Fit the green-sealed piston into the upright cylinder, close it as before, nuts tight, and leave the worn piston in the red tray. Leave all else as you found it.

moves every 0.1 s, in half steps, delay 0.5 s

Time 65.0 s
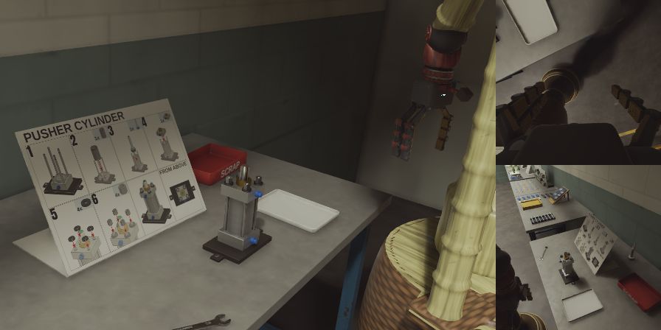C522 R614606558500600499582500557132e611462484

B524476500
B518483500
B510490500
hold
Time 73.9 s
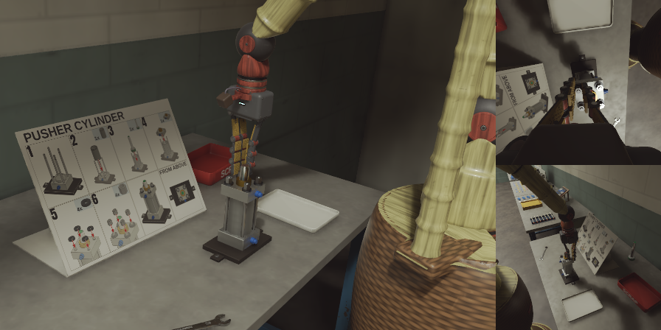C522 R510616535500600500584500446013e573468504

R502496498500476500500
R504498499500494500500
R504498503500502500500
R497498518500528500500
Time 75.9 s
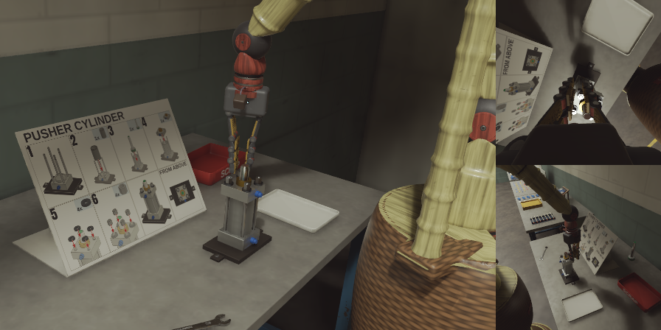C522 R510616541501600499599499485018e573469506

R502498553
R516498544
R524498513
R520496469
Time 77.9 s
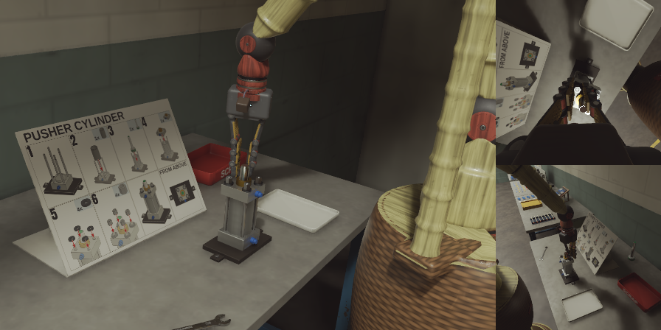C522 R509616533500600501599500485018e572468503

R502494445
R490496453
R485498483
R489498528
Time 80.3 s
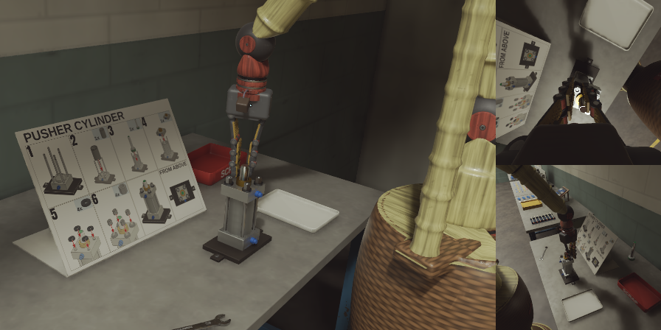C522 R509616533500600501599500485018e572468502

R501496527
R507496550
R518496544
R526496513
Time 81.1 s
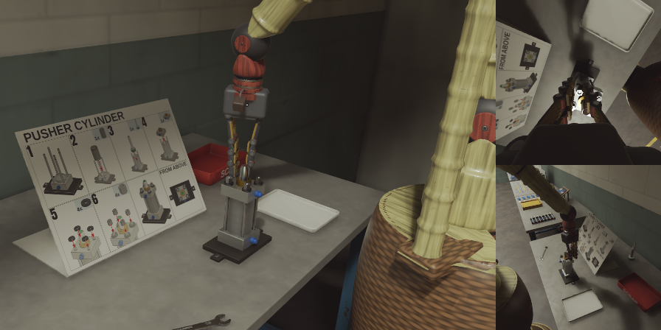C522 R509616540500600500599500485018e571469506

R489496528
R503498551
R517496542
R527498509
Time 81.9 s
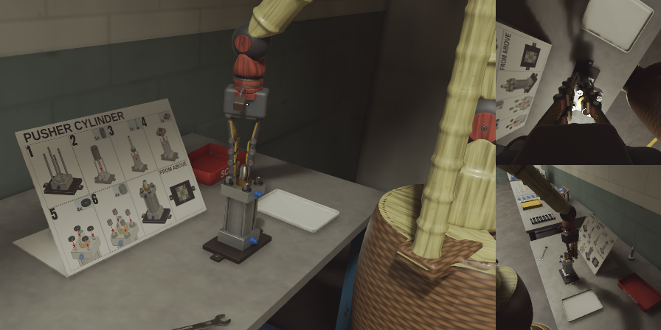C522 R509616540500600500599500485018e572469506

R492492509
R509486518498500500491
R512486514
hold
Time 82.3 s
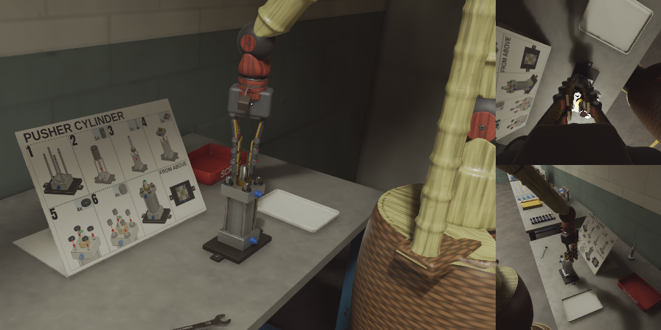C522 R510616534500600500599500485018e573468502

hold
hold
hold
R502498500500496500500
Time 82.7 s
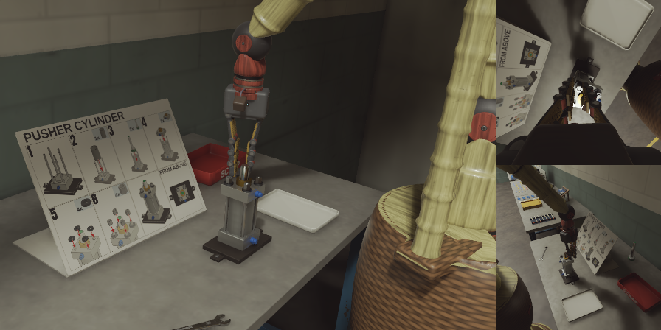C522 R509614536500600500599500485018e573468503

R502498500500474500500
R500496500500448500500
R498496498502414500500
R496496497502392500500
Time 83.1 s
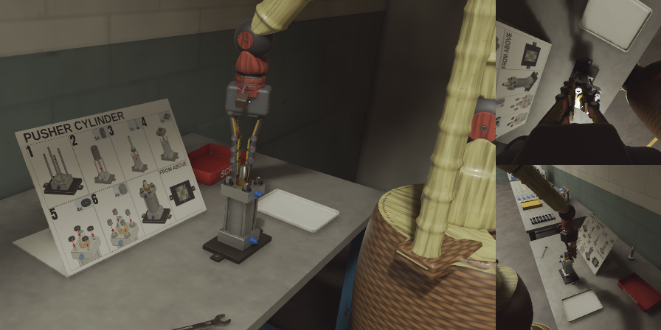C522 R510614536500600500599500485012e573468503

R499496496500398500500
R500496498500422500500
R502494498500458500500
R504490499500484500500
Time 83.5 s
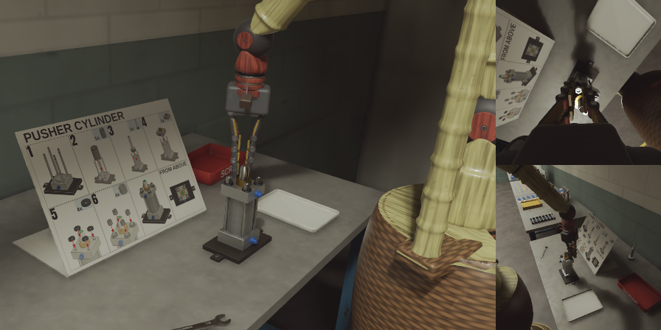C522 R509614536500600500600500509012e573468503

hold
hold
hold
R504474499
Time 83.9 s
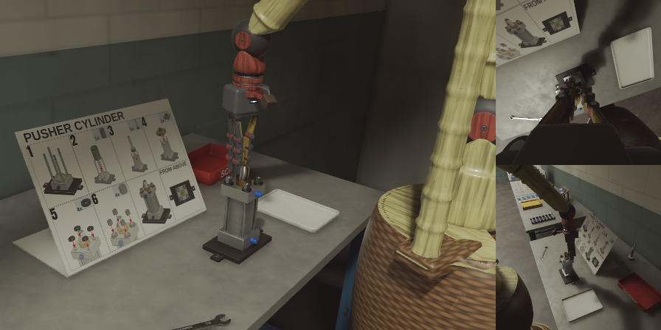C522 R508614535500600500575500567012e573468503

R503452496
R495442483
R482454464
R461472438
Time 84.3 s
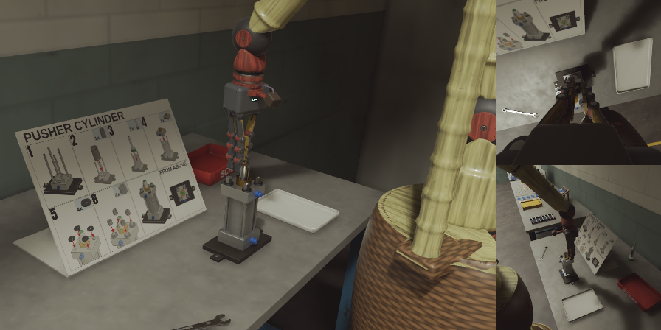C522 R508613535500600500573500569012e573468503

R447490415
R436498396
R434500388
R434504386
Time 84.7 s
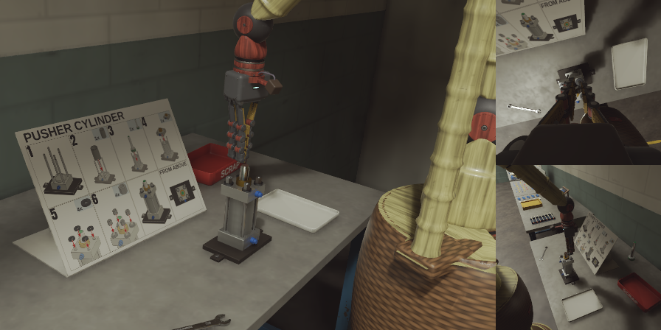C522 R507604532500600501573500569012e578464499

R439520393
R449548413
R465580438
R482608466
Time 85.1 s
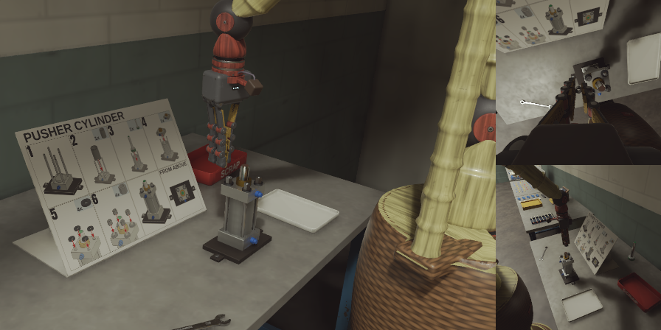C522 R494604513501600502573498569012e572466493

R494624487
R503630496
R504628501
R504616501
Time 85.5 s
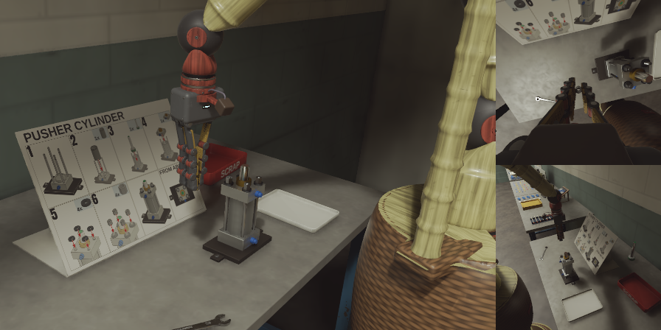C522 R484613495501600501573498569012e560472487

R504598501
R504566501
R504540501500500502510
R504516503
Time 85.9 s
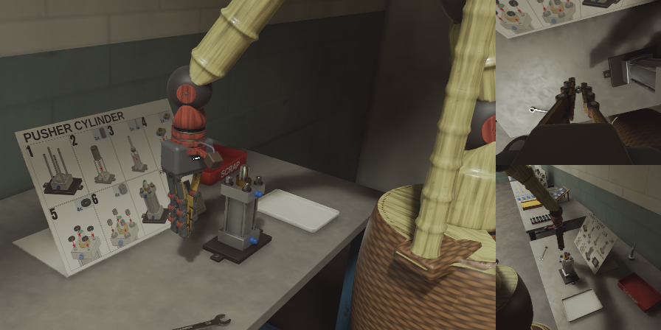C522 R482639493501600500573499569012e545485487

hold
R502498500
hold
hold
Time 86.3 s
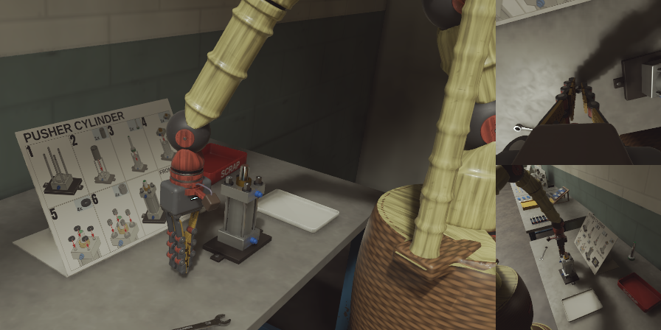C522 R482654493501600500573499569012e537495488

hold
hold
R504476501500504502500
R502452500500508502500
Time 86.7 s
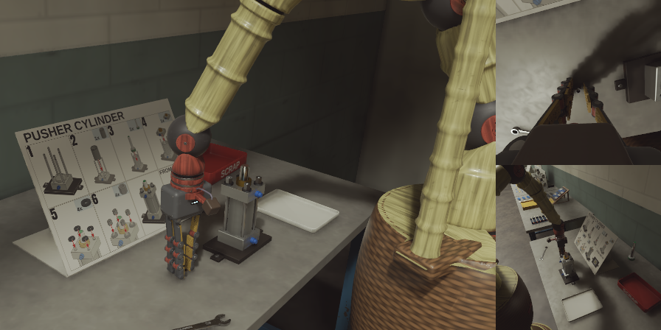C522 R483655493501600500573499569022e536496488

R502418500500512500500
R502394498500516500500
R502372498500520500500
R502362500500524500500
R509362504500524498500
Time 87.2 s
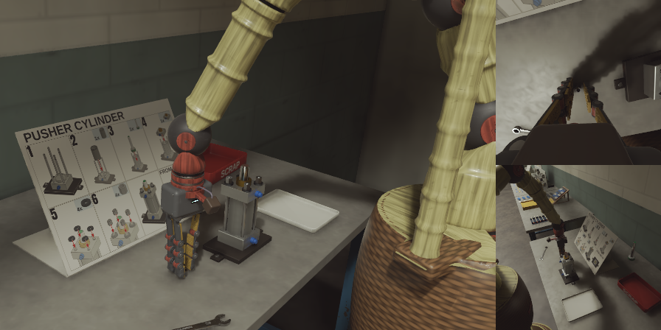C522 R482651493500600500574500567022e539492488

R518366512500522498500
R541388530498522498500
R566416549498522498500
R593452568500522498500
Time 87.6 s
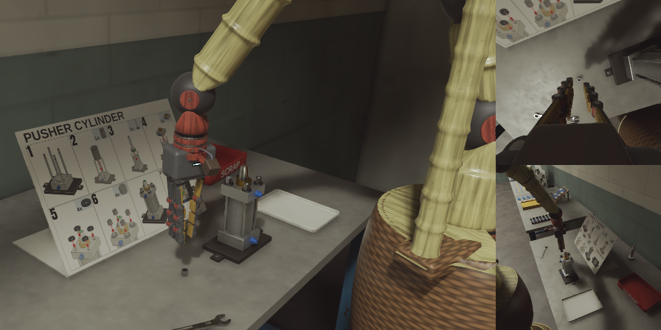C522 R483628493499600500583501556022e552479487

R604478576500522498500
R602496574500520498500
R587506565500518498500
R563528546502512498500
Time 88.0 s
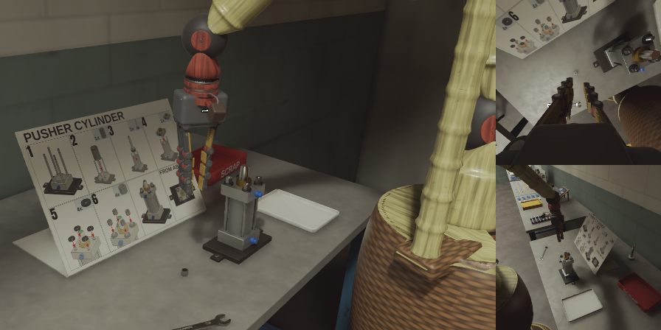C522 R490606498499600500590501543022e569467488

R538550525
R517560509503502496500
R506550503500502498500
R502528500500512500500
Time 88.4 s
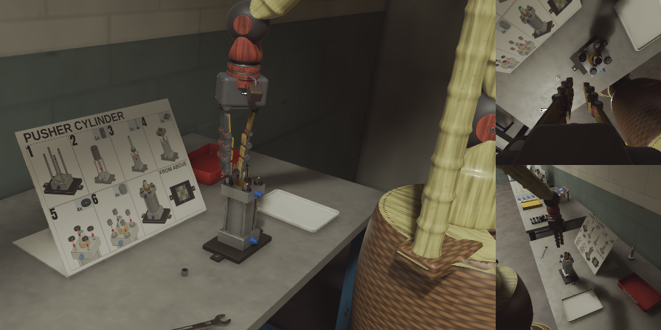C522 R509604513499600499595501530022e582462492

R504508501500524500500
R504496499502532500500
R502494498502532500485
R502496498500522500500
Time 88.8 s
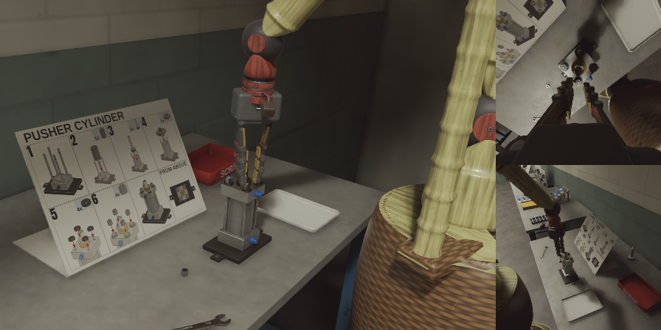C522 R513615516500600500596500527022e578466494

R502498500500510500500
hold
R502496500500502502500
hold
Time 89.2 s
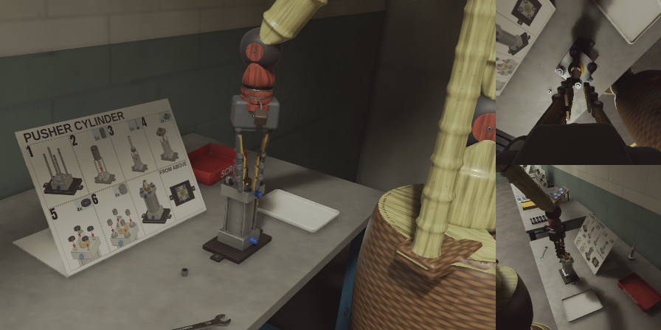C522 R513616516500600500599500511022e577466495

R504496499500500500500
hold
hold
hold
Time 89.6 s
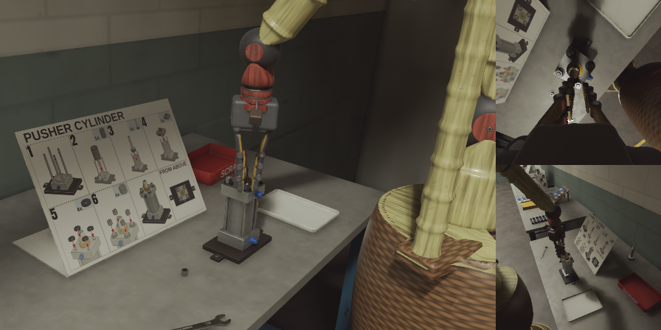C522 R513616516500600500600500503013e577466495

R504496499500466500500
R506496499500430500500
R508496501500398500500
R509496504500384500500
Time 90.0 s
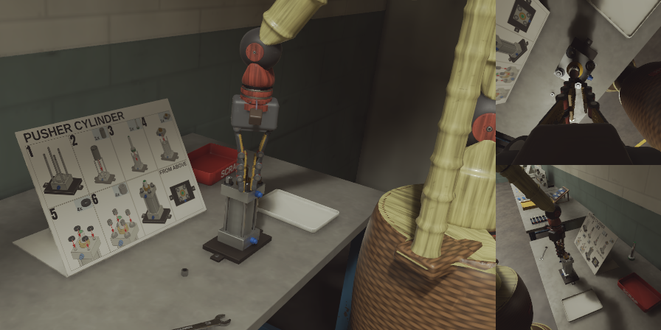C522 R513616516500600500600500503012e577466495

R509496504500390500500
R507496503502408500510
R506496503502444500506
R504496501500476498500
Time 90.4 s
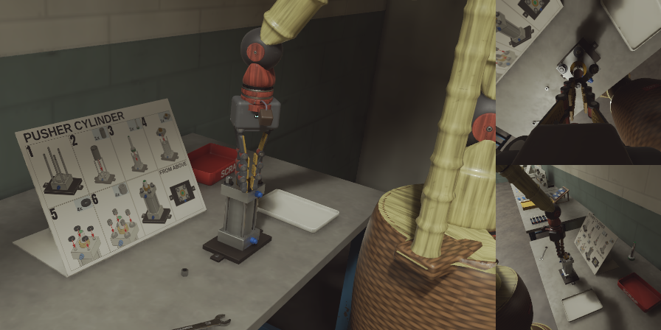C522 R513616516500600500590500543012e577466495

R504496501500494498500
R506496499500504500500
R520496490500530500500
R530496481500560500500
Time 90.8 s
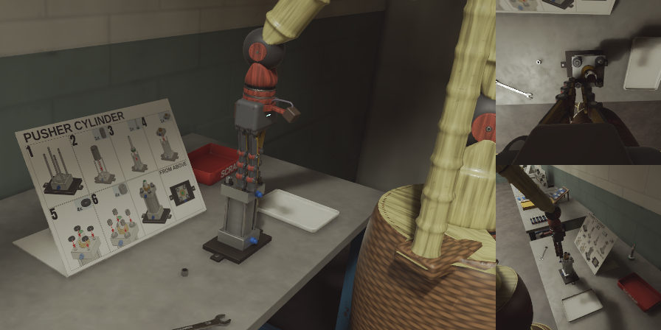C522 R514616517499600500548500588012e578466495

R513498474500576500500
R490498476500574500500
R471498505500550500500
R465496534
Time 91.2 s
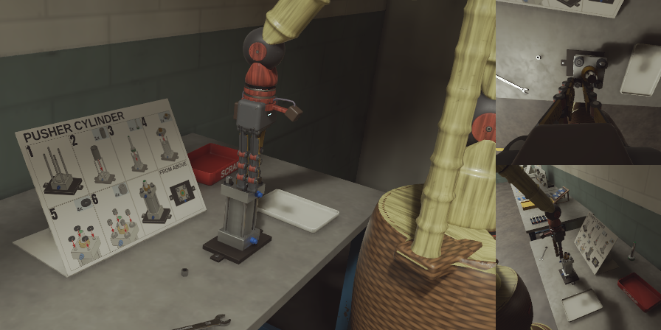C522 R515616517500600500552500586018e579466495

R486498540
R509498528
R530498489
R536496460
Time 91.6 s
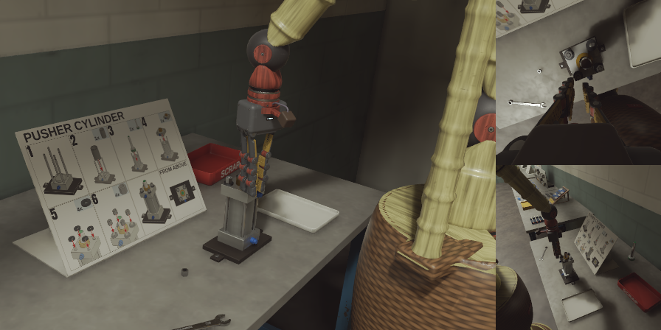C522 R514616513500600500585500553018e578466493

R522496457
R505496472500500498500
R478496510
R466498538
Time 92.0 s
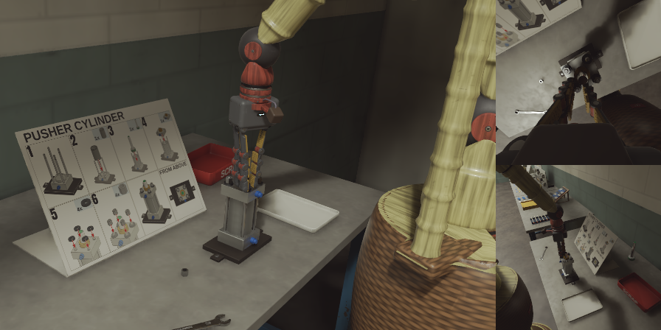C522 R514616518500600499586500552019e578466495

R486498542
R507498526
R531496487
R538496458
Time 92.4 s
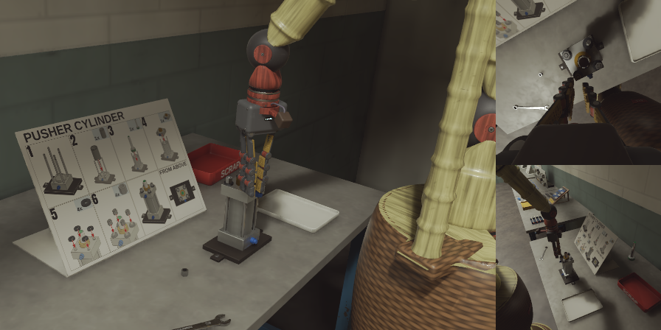C522 R514616513500600500586500552018e578466493

R527496456
R503496474
R478498510
R464498538
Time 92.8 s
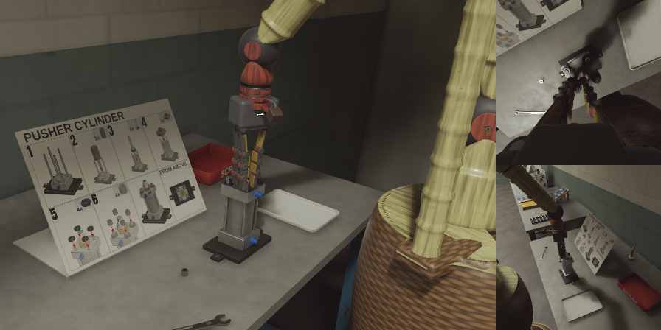C522 R513616518500600500586500552019e578466495

R486498542
R509498526
R531498487
R538496458
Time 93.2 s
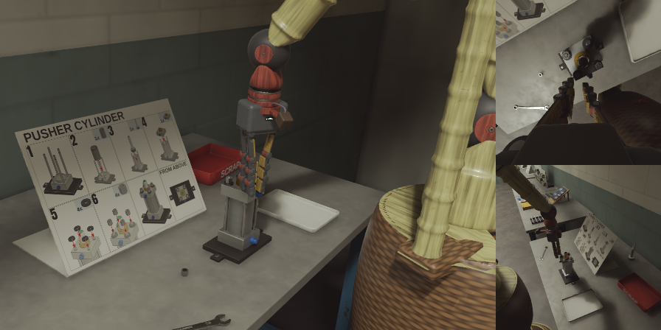C522 R515616512500600500585500552018e580465493

R525496456
R505496474
R478498510
R464498538
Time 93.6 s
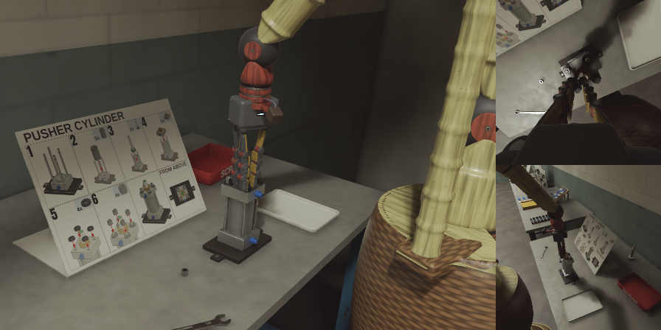C522 R513616518500600500586500552018e578466495

R486498540
R509496526
R531496487
R538496458
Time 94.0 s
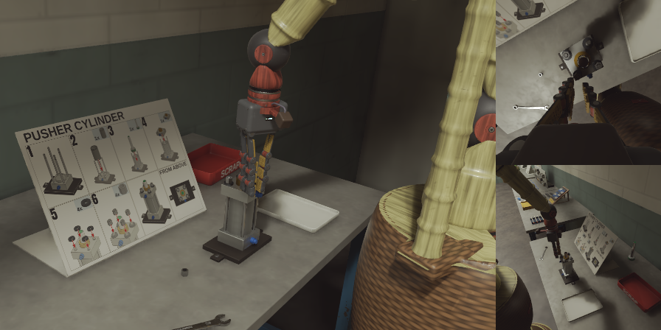C522 R514616513500600500585500552018e578466493

R527496456
R503496474
R478498510
R466498538
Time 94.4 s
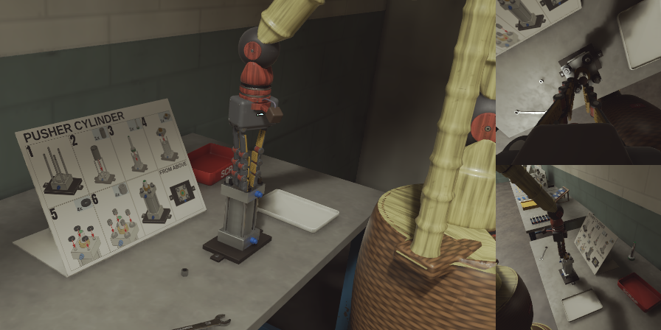C522 R513616518500600500586500552019e578466495

R486498542
R507496526
R531498487
R538496458
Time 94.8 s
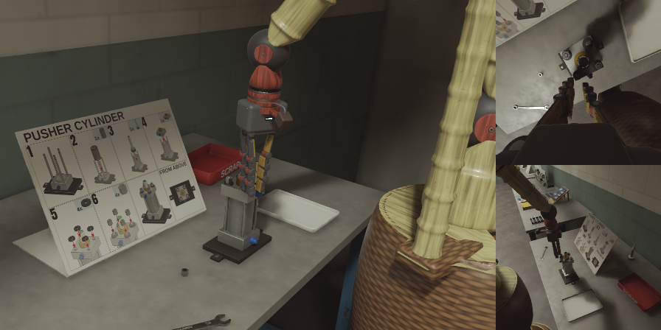C522 R514616513500600500585500552018e578466493

R527496456
R505496474
R478498510
R467498536
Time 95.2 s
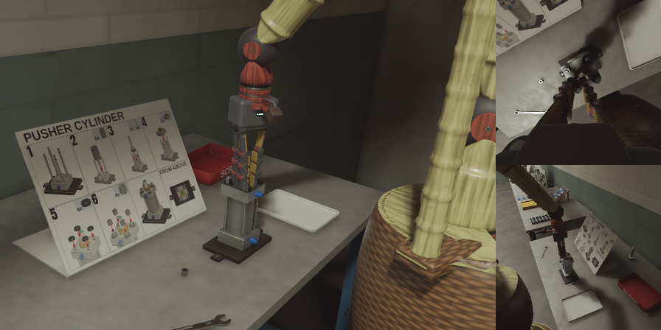C522 R513616518500600500586500552019e578466495

R486498540
R507496526
R530498489
R538496458
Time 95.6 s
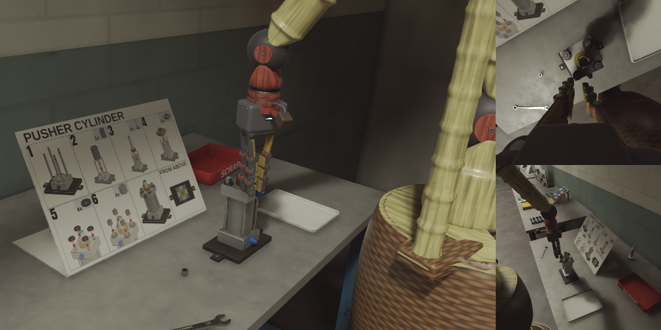C522 R514616513500600500585500552018e578466493

R522496457e503490484
R503496474
R475496512
R467500536
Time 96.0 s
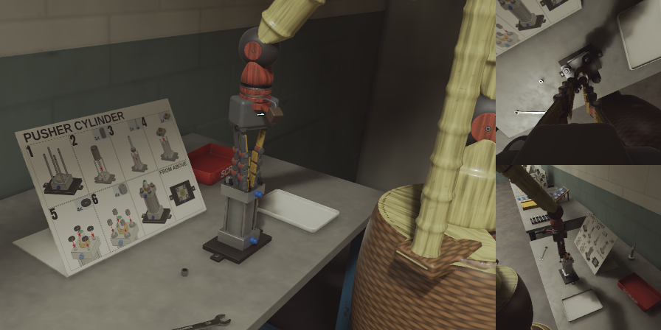C522 R514616518500600500586500552018e578466495

R486498540
R509496528
R521496510
hold
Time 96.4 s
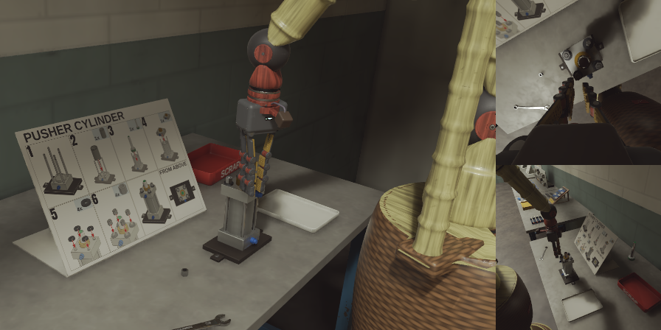C522 R514616513500600500585500552018e577465494

hold
hold
hold
hold
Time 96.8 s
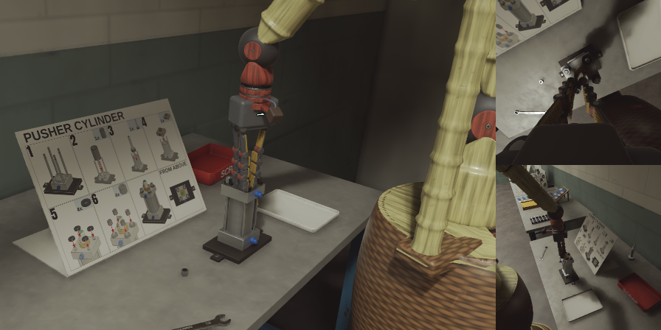C522 R513616519500600500586500552019e576466496

R522496478
R532496457
R523496455
R501498476
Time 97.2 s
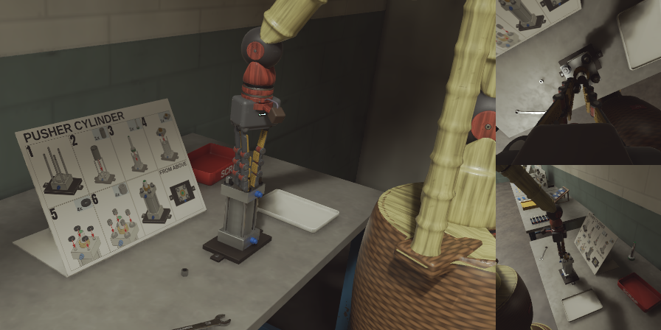C522 R513616519500600500586500552019e577466496

R475498512
R467498536
R486498540
R512496523
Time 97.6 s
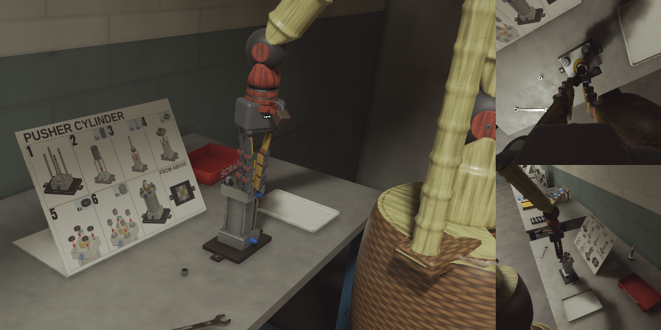C522 R516616513500600500585500552018e579464493

R533496486
R538494458
R522496457
R501498476
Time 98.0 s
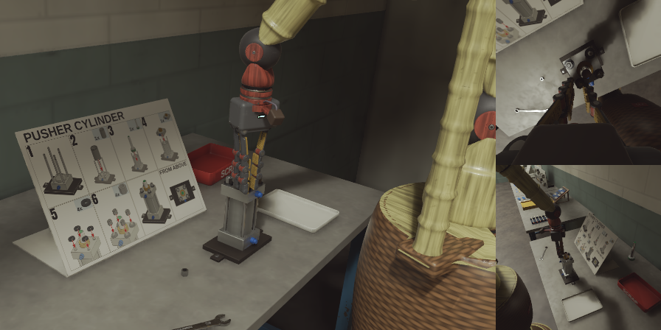C522 R512616518501600500586500552018e575466496

R475498512
R466498538
R486498542
R509494526
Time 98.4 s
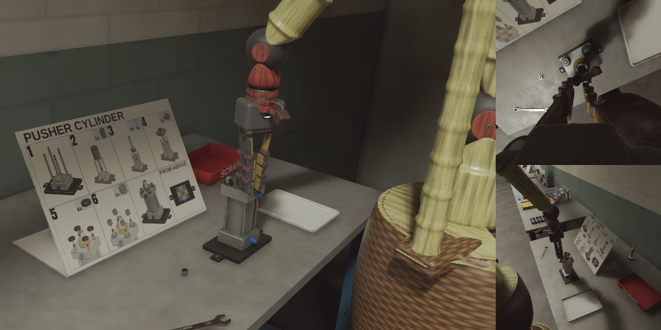C522 R516616513499600500585500552018e580464493

R519490497
R514484480502500502491
R507486483
R501492492500500500500
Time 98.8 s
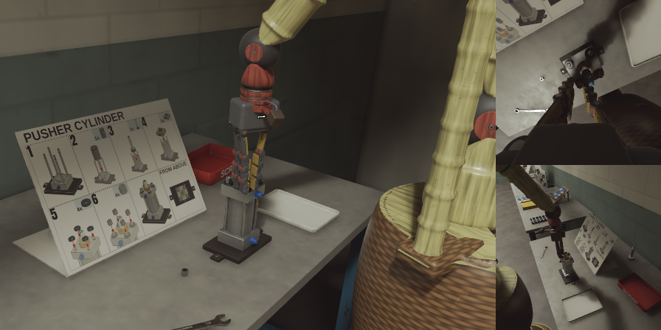C522 R512616518501600500586499552018e575466496

hold
hold
hold
R504498501500496500500
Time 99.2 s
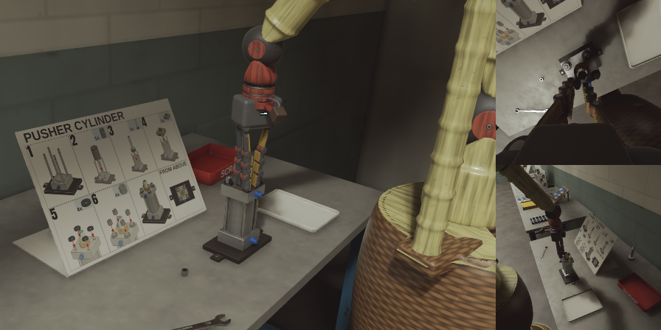C522 R514614516499600500586500552018e578465494

R506498501500474500495
R506498501500446500500
R507498503500414500500
R507498505500392500500
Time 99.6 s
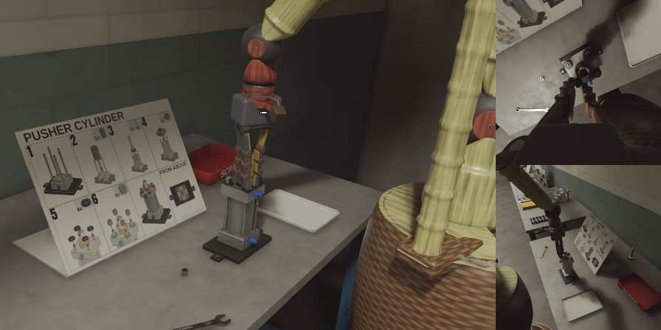C522 R513614516500600500586500552014e578465495

R505498505502400500500
R505496505502422500500
R504494503502456500500
R504490501500484500500
